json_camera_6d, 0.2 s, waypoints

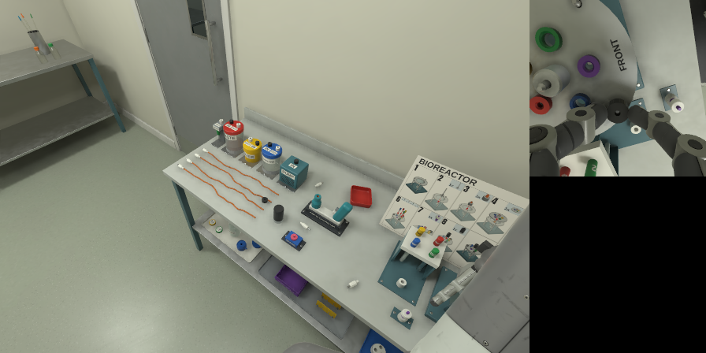R 554 300 690, 0 70 71, -88 34 -34, 21, tips 0 -24 176, 30 125 157, 0 21 179, -30 125 157. Base. Camera 878, 0 -70 -72
{"arm": {"position": [0.554, 0.300, 0.690], "rotation": [0.483, 0.627, -0.612, -0.876, 0.342, -0.341], "gripper": 0.021, "thumb": [0.000, -0.024, 0.176], "index": [0.030, 0.125, 0.157], "middle": [0.000, 0.021, 0.179], "ring": [-0.030, 0.125, 0.157]}, "base": [0.000, 0.000, 0.000]}

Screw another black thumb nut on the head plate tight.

{"arm": {"position": [0.554, 0.301, 0.690], "rotation": [0.345, 0.672, -0.655, -0.939, 0.244, -0.244], "gripper": 0.006, "thumb": [0.000, -0.023, 0.175], "index": [0.030, 0.124, 0.157], "middle": [0.000, 0.013, 0.176], "ring": [-0.030, 0.125, 0.157]}, "base": [0.000, 0.000, 0.000]}
